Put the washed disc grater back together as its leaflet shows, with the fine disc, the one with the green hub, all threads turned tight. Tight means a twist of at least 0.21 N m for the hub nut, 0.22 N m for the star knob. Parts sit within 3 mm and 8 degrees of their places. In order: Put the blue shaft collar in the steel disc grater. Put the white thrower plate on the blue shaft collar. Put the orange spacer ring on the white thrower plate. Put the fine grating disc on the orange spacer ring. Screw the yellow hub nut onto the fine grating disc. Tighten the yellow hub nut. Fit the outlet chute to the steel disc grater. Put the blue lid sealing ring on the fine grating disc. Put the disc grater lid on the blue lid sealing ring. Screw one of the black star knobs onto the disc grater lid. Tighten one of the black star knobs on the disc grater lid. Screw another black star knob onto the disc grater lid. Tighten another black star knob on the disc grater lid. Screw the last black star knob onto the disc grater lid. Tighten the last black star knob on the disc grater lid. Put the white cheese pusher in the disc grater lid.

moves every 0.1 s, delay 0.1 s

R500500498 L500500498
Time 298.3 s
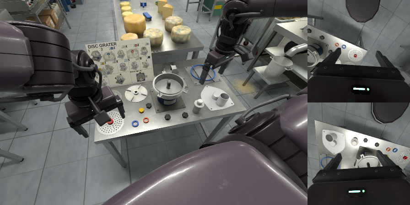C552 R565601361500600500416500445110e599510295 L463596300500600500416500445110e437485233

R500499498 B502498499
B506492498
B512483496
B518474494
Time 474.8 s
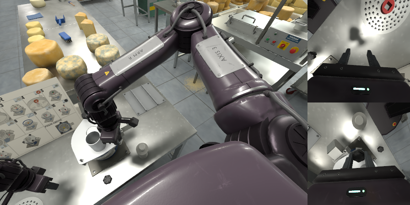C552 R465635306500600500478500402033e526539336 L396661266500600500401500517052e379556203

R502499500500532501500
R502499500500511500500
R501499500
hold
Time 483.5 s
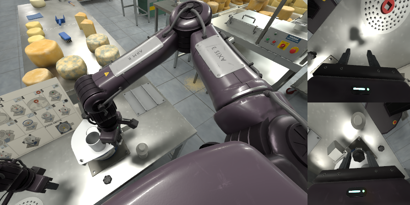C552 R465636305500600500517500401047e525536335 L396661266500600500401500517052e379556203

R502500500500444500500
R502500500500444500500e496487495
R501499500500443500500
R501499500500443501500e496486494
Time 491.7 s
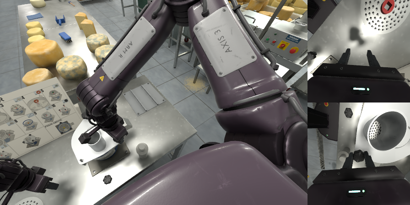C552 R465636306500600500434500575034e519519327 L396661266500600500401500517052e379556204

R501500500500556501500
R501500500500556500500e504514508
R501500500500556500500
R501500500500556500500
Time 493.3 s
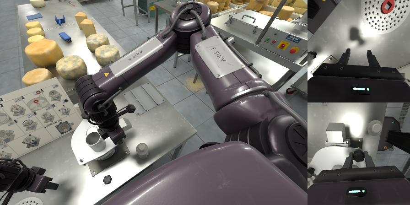C552 R465636305500600500547500412034e526539336 L396661266500600500401500517052e379556203

R501500500500553500500
R501500500500534500500
hold
hold
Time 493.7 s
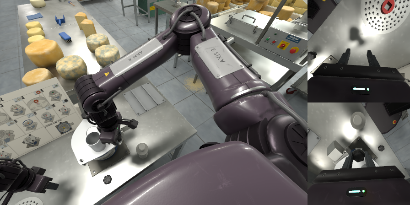C552 R464636305500600500490500400035e526539336 L396661266500600500402500517052e379556203

hold
hold
R502500499500502500512
hold
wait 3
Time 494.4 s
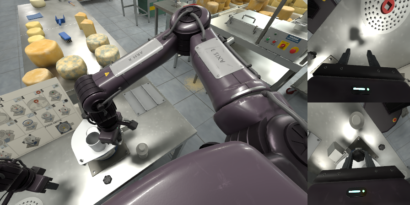C552 R465636305500600500489500401041e526540336 L396661266500600500402500517052e379556203

hold
R501499500
hold
hold
R501486500e500479496
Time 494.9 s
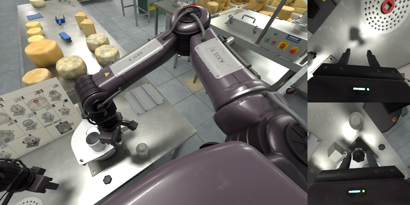C552 R465636305500600500488500401047e526540336 L396661266500600500402500517052e379556203

R505473500500500501505e506470495
R519473503e522478500
R535483507 L504497499
R545499511 L515490502500500501500
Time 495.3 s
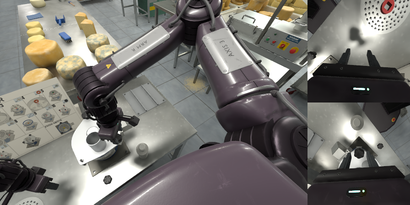C552 R470627307500600500488500401047e535530336 L397661266501600500401500517052e379556203

R549514512 L527481504
R550524511 L539473505
R548527510e543514502 L547467506e500489522
R546528510e543514499 L550465505e501484530
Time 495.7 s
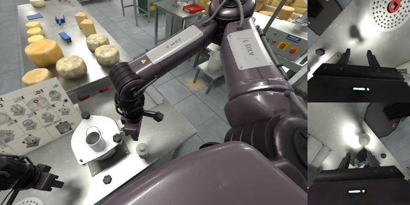C552 R490634311499600500488500401052e555535338 L409651268500600501401499517052e378553209

R544527510 L551464505e506472538
R536522507e537519494 L551465506e510464543
R526515505e529519495 L551468506e516464544
R514507503e516512496 L553481505e519483547
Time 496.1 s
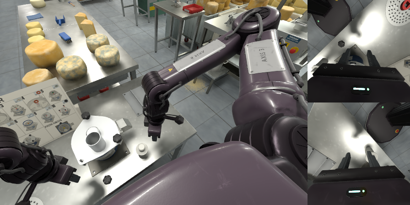C552 R507645315499600500488499401052e571543336 L431636271499600501402499517052e382539226

R504501500 L552498505e522501550
L537525503
L519548501
L506559499
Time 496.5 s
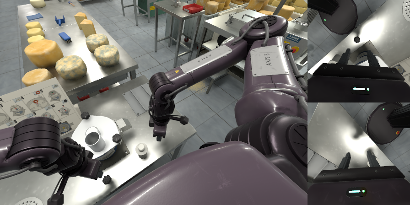C552 R509646316499600500488500401052e572544335 L449641273499600500402499517052e390546244

L500558499
L499547498e504527505
L499534498
L499518499
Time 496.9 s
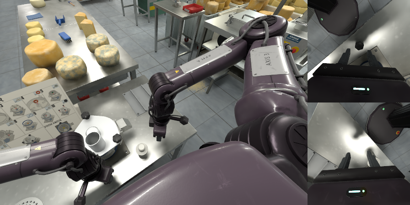C552 R509645316499600500488500401052e573544335 L451663273500600500402500517052e393558247

hold
hold
hold
hold
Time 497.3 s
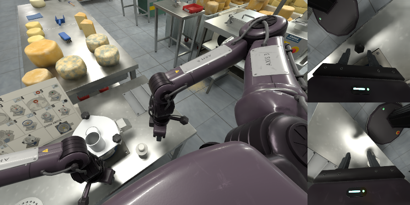C552 R509645316499600500488500401052e572544335 L450666273500600500402500517052e392559247

hold
R499500499 L500500500
hold
R499499499
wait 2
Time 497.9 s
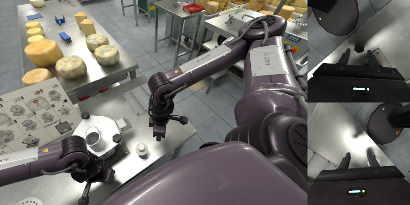C552 R509646316499600500488500401052e572544335 L450666273500600500402500517052e392559247

L499508498500499500500
L498517497
L498520497
L499518498
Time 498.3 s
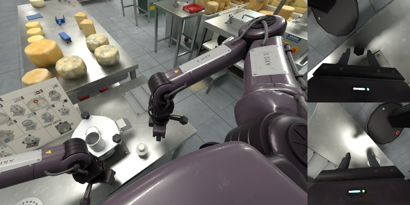C552 R508645316499600500488500401052e572544335 L450672273500600500401500516052e393563247

L500511499
hold
L500499499
L500499498500500500460
L500499499500500500460
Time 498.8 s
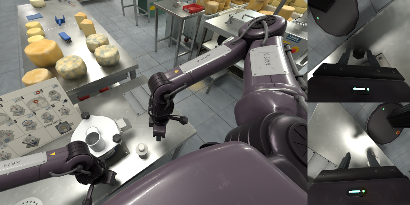C552 R508646316499600500488500401052e572544335 L450675273500600500401500516052e393565247

L500499499500500500460
hold
L500500499500500500460
L500500499500500500490
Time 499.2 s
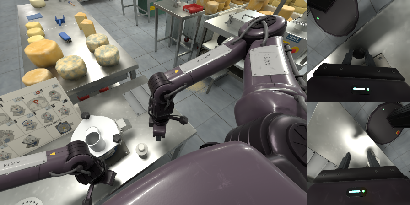C552 R508646316499600500488500401052e572544335 L450675273499600500401500516035e393565247

L500500499500500500490
L500500499500500500490
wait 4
L500485499500500499500e496489498
L500468499e493479496
L500454499e493473495
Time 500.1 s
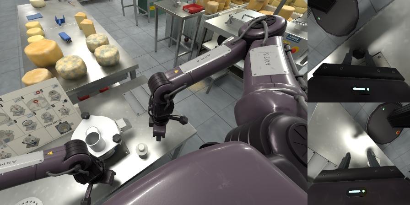C552 R509646316499600500488500401052e572544335 L450668273501600500401501516035e392561246

L500446498e493468494
Re498499500 L499441499500499500500e493464491
L497441500e495464489
L491443503500497500500e496462485
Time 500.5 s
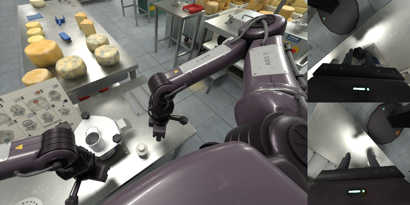C552 R509645316500600500488500401052e572543335 L449643273501600500401500516035e389545242

L485446508500493500500e498454482
L474456515500488500500e500455478
L465466521500485500500e498470477
L467477519500487500500e496487482
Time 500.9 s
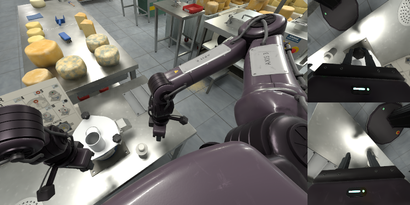C552 R508646316499600500488500401052e571543336 L438624279500600500400500499035e387528232

L474485514500490500500e498494490
L486493507500494500500e499498496
L496497502
hold
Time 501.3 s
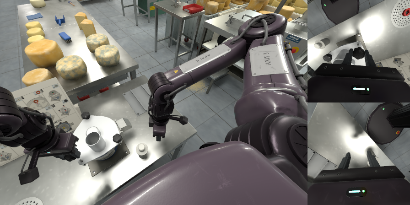C552 R509646316499600500488500401052e572543335 L431620283501600500401501490035e387527229

hold
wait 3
L501500498
hold
L501500499
